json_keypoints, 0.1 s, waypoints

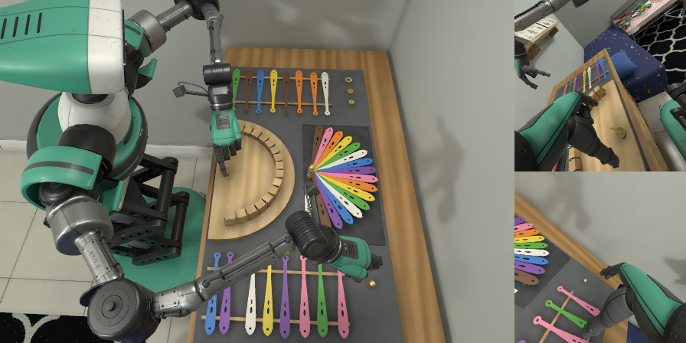R 647 -311 984, -1 0 -100, 100 3 -1, 96, tips 15 -12 123, 23 106 124, 6 106 125, -10 40 66, -21 39 60. L 351 4 920, 1 -5 -100, -17 98 -5, 72, tips 15 12 123, 15 -105 124, 6 -44 75, -10 -40 66, -21 -39 59. Base. Camera 476 -571 1768, -3 52 -85, 100 4 -1
{"right": {"points": [648.2, -311.1, 1103.7, 589.3, -313.1, 984.2, 705.3, -309.8, 983.3], "thumb": [15.1, -12.3, 123.0], "index": [23.3, 105.6, 124.3], "middle": [6.1, 106.3, 125.3], "ring": [-9.7, 40.3, 66.3], "little": [-21.1, 38.9, 60.0]}, "left": {"points": [349.2, 9.2, 1040.0, 342.8, 48.8, 918.0, 358.4, -41.3, 922.3], "thumb": [14.7, 11.9, 123.1], "index": [15.0, -105.4, 123.8], "middle": [6.4, -43.9, 74.5], "ring": [-9.7, -40.2, 65.7], "little": [-21.5, -38.9, 59.2]}, "base": [0.0, 0.0, 0.000]}

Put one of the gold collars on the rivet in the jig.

{"right": {"points": [648.6, -311.1, 1103.6, 589.8, -313.0, 984.0, 705.7, -309.7, 983.1], "thumb": [14.9, -12.0, 123.1], "index": [23.1, 105.6, 124.3], "middle": [5.9, 106.3, 125.3], "ring": [-9.8, 40.5, 66.2], "little": [-20.6, 38.9, 60.0]}, "left": {"points": [350.8, 10.3, 1039.8, 343.9, 49.9, 917.8, 360.4, -40.3, 922.1], "thumb": [14.8, 11.4, 123.4], "index": [14.7, -105.0, 124.1], "middle": [6.4, -43.8, 74.5], "ring": [-9.8, -40.3, 64.4], "little": [-21.2, -38.8, 59.1]}, "base": [-0.4, -0.1, 0.000]}
